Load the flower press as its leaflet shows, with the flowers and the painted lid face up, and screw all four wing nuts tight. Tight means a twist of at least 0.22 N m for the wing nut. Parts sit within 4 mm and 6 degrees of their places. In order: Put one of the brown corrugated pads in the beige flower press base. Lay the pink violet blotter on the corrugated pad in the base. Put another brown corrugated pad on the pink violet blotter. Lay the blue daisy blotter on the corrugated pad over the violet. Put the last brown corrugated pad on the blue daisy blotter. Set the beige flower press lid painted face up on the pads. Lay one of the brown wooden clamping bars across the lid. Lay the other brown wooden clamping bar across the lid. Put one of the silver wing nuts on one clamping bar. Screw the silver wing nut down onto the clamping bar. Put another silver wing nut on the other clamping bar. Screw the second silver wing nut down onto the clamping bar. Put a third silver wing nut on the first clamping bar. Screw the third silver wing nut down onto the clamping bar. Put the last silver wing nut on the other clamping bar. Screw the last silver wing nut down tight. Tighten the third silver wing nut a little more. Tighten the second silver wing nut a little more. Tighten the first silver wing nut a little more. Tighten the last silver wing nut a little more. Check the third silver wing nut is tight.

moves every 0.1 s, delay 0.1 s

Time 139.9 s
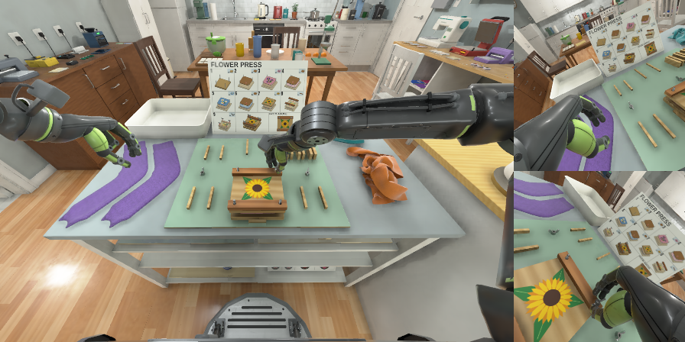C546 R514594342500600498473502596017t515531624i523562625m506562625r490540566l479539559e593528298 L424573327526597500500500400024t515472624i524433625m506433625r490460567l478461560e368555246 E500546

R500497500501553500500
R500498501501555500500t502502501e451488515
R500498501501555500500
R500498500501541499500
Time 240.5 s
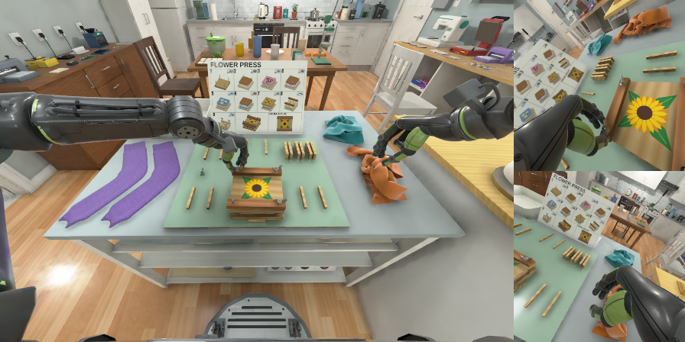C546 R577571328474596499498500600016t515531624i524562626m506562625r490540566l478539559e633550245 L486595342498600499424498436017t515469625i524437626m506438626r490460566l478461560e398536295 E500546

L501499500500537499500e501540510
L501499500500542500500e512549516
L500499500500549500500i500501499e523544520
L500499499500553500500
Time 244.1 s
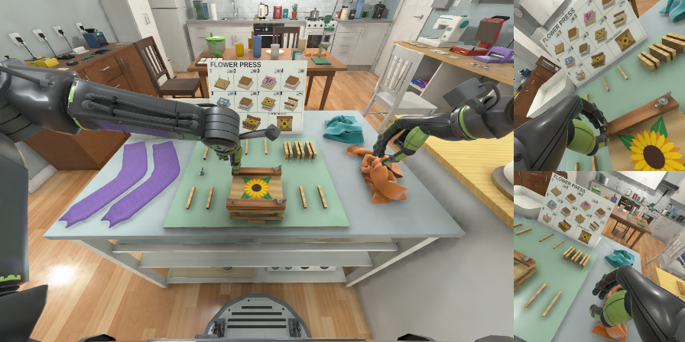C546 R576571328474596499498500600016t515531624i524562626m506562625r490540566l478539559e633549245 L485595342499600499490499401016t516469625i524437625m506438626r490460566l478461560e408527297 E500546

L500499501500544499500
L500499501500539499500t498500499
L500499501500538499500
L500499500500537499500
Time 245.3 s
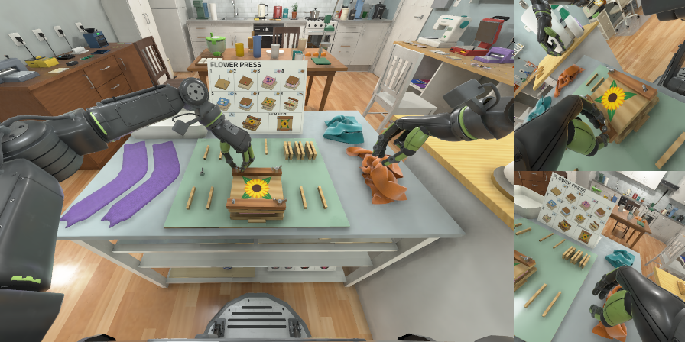C546 R577571328474597499498500600016t515531624i524562626m506562625r490540566l478539559e633549245 L487595343500600499411500546016t515469624i524437626m506438626r490460566l478461560e416549307 E500546

L501499498500551500500e552499516
L500499498500528501500i500502499
hold
L498499499501501501500t498498499i501499500
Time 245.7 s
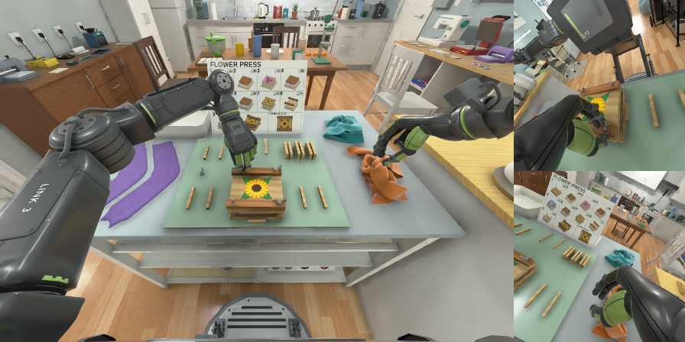C546 R576571328474596499498500600016t515531624i524562626m506562625r490540566l478539559e633549245 L487595342501600499450502587016t515469625i523439625m506438626r490460566l478461560e428550311 E500546

hold
L499497500501492501500
L499491501501470501500i500500501
L498486501501451500500e454491485
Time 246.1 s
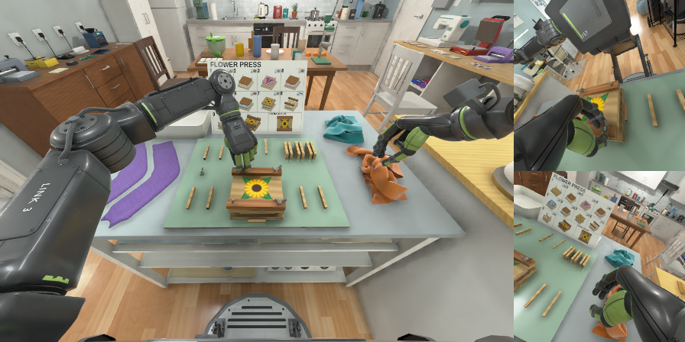C546 R576571328474596499498500600016t515531624i524562626m506562625r490540566l478539559e633549245 L487595342499600499447500585016t514469624i524438625m506438626r490460566l478461560e428550311 E500546

L496484501501443499500t500499500
L496486500501443499500t501501501
L498491499500445499500e461481476
L499495499500449499500e471473477
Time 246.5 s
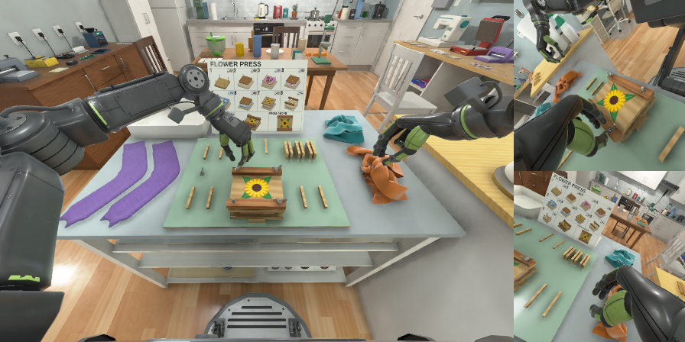C546 R576571328474596499498500600016t515531624i524562626m506562625r490540566l478539559e634549245 L486589343498600500401498513015t514468624i524438626m506438626r490460566l478461560e405542300 E500546

L498497499501454499500t501500500e480470479
L498498498501459499500
L498498498501460499500
L498498498501461499500
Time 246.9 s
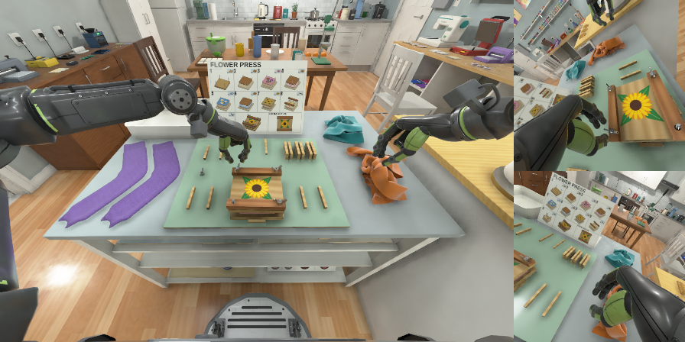C546 R577571328474596499498500600016t515531624i524562626m506562625r490540566l478539559e633549245 L486589343498600500410498456016t515469624i524438626m506438626r490460566l478461560e400533294 E500546

L498499497500462499500
L498499497500462500500e511492504
L499499498500457500500e517500512
L499500498500452500500
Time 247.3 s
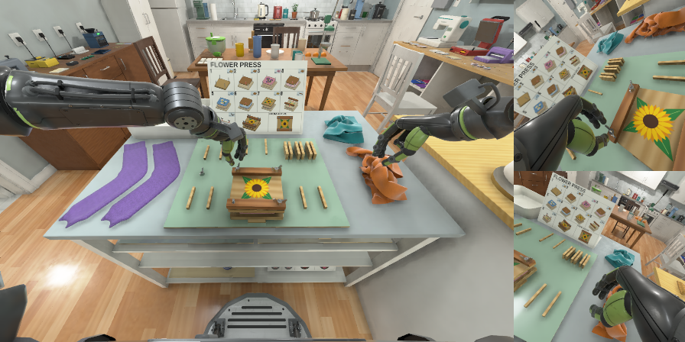C546 R577571328474596499498500600016t515531624i524562626m506562625r490540566l478539559e633549245 L485588342498600499449499414016t515469624i524438626m506438626r490460566l478461560e402525293 E500546

L499499498501448500500
L500498497501443500500e550483515
L500499498501441500500
L500500498500441500500e555494514
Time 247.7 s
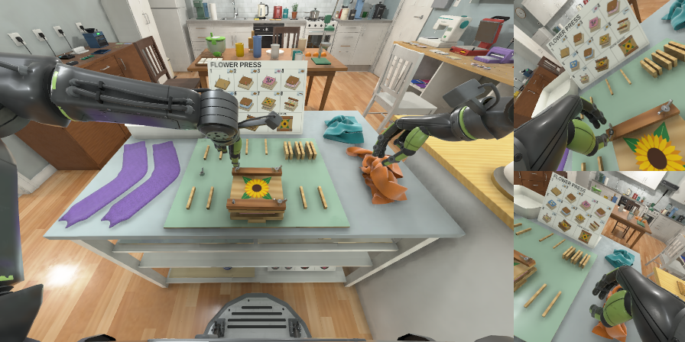C546 R577571328474596499498500600016t515531624i524562626m506562625r490540566l478539559e633549245 L485588342500600500533500406016t515469624i524438626m506438626r490460566l478461560e423519301 E500546

L501502497500445500500
L501505497500451500500
L500511497499474500500
L499516499499508500500
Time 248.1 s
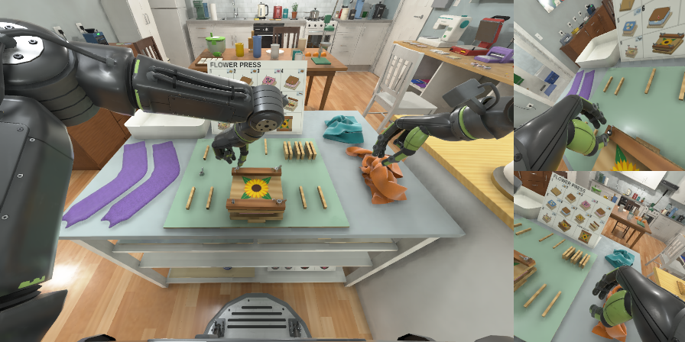C546 R576571328474596499498500600016t515531624i524562626m506562625r490540566l478539559e633549245 L485590341499600500586501449016t515469624i524438626m506438626r490460566l478461560e437521304 E500546

L497514500499533500500e479500497
L497507500499546500500e466500494
L498501500500550500500e457504492
L499500500500552500500
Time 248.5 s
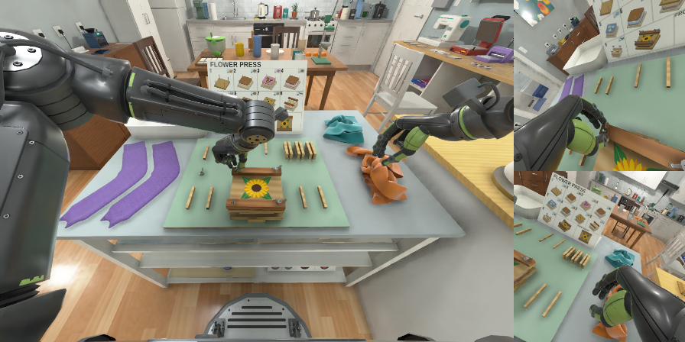C546 R576571328474596499498500600016t515531624i524562626m506562625r490540566l478539559e633549245 L485595342499600499555500416016t515469624i524438626m506438626r490460566l478461560e425523303 E500546

L498500500500552500500
L498500500500552500500i500500499e454512484
L499500501500550500500t498499500
L499499501500547500500i500501499e469512486
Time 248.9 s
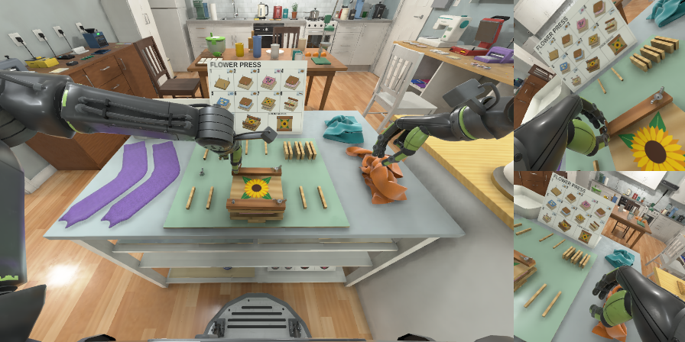C546 R576571328474596499498500600016t515531624i524562626m506562625r490540566l478539559e633549245 L485596342498600499481499402017t517469625i524437626m506438626r490460566l478461560e406528297 E500546

L499499501499543499500t497499500
L500499501500540499500
L500499502500538499500
L500498502500538499500t497500499i500502500
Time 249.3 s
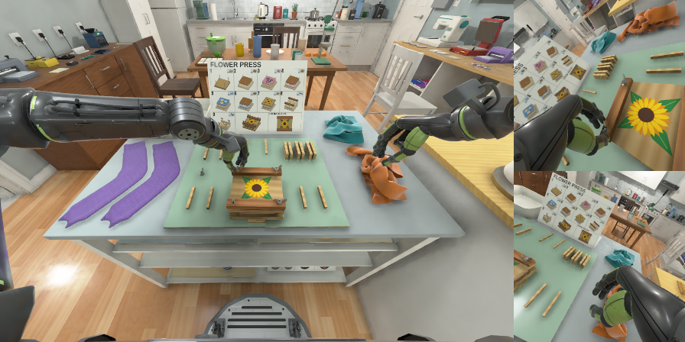C546 R576571328474596499498500600016t515531624i524562626m506562625r490540566l478539559e633549245 L486595342498600500432499427016t516469625i524437625m506438626r490460566l478461560e400532294 E500546

L500498501499539499500e498538509
L500499501499540500500i500502500e507548515
L500500501499544500500t496498499
L500499500499549500500
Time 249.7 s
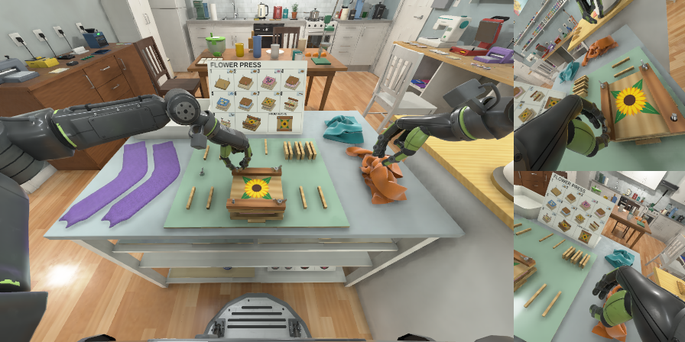C546 R577571328474596499498500600016t515531624i524562626m506562625r490540566l478539559e633549245 L486595343498600500401498484017t516470624i524437626m506438626r490460566l478461560e402550300 E500546

L501499500499552500500
L502499499499551499500i499503499
L501498499499536499500i499504499
Lt495498500
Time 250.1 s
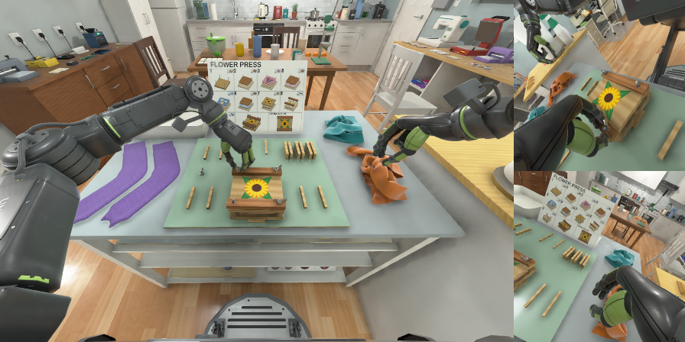C546 R577571328474596499498500600016t515531624i524562626m506562625r490540566l478539559e633549245 L487595343500600501415499553017t517470624i524437626m506438626r490460566l478461560e416555307 E500546

L499498499499503500500i500504499
Lt494497500
hold
Lt494498499i500505499
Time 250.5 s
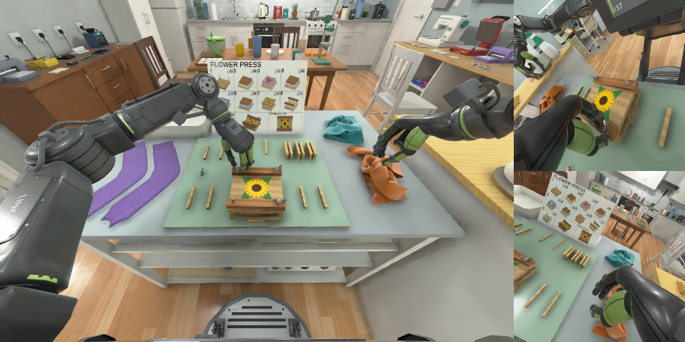C546 R576571328474596499498500600016t515531624i524562626m506562625r490540566l478539559e633549245 L487595343500600500419500558017t516469625i523436626m506438626r490460566l478461560e417555308 E500546

L500499499500499500500
L499499500500487500500t494498498i500505498e487497494
L498499501500470500500i500505498
L498494500500462500500
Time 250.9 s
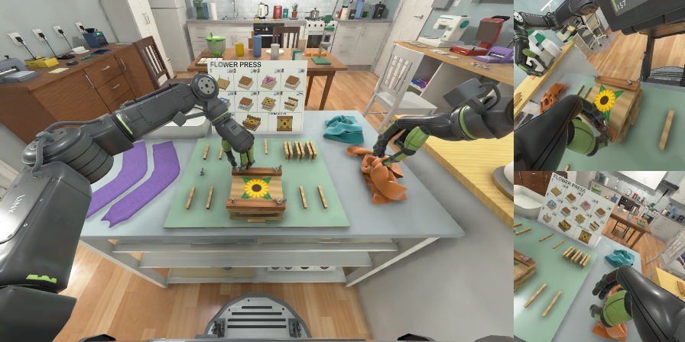C546 R576571328474596499498500600016t515531624i524562626m506562625r490540566l478539559e633549245 L487596343499600500411499546015t514469624i524439625m506438626r490460566l478461560e411554305 E500546

L498488499501462499500t496498499
L498483499501467499500t499498500i499500500e476484485
L498482499500472499500t503503501i500494501m500497500e485481489
L492482500t505505501i500493501e489486491
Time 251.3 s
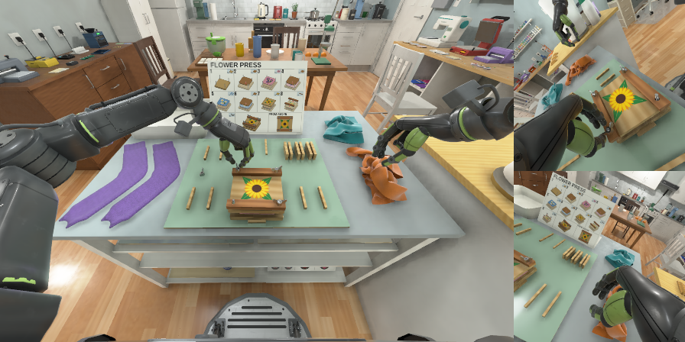C546 R577572328474596499498500600016t515531624i524562626m506562625r490540566l478539559e633550245 L486591343499600500400499495012t510467623i523441624m506438626r490460566l478461560e402548299 E500546

L483484501499498500500
L468489506499504500500
L455496511500507499500
L446499514500508499500
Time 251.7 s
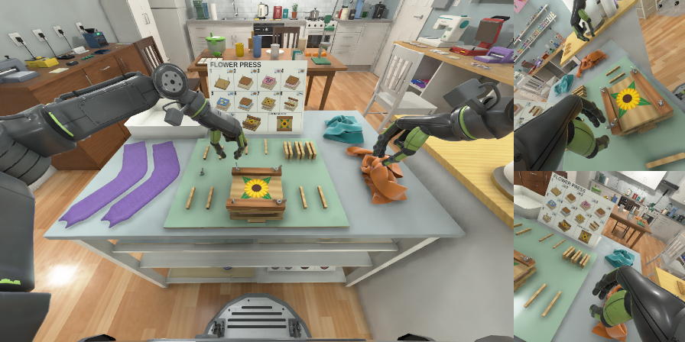C546 R576571328474596499498500600016t515531624i524562626m506562625r490540566l478539559e633549245 L479585345499600499401499489022t515471624i524435625m506435626r490460566l478461560e398547297 E500546

L445500514500508500500e489504492
L451506513500507500500e492505494
L459514510500506500500e493507494
L474525506
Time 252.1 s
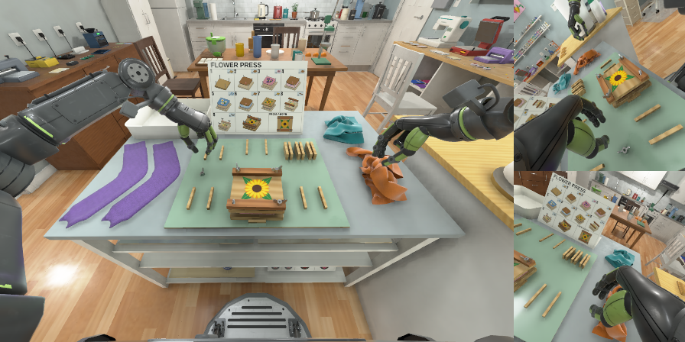C546 R577572328474597499498500600016t515531624i524562626m506562625r490540566l478539559e634549245 L455588352500600499400500501022t515472624i524435625m506435626r490460566l478461560e392551292 E500546

L488534502500501501500
L497534500
L500526499
L500514499
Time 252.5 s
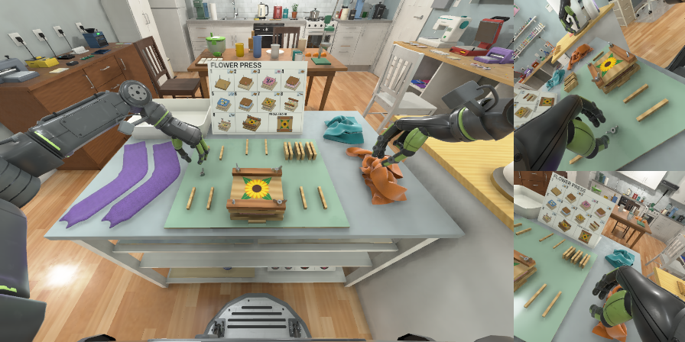C546 R577572328474597499498500600016t515531624i524562626m506562625r490540566l478539559e634549245 L450601353500600499400500503022t515472624i524435625m506435626r490460566l478461560e392558292 E500546

L499505499
hold
L500499499
hold
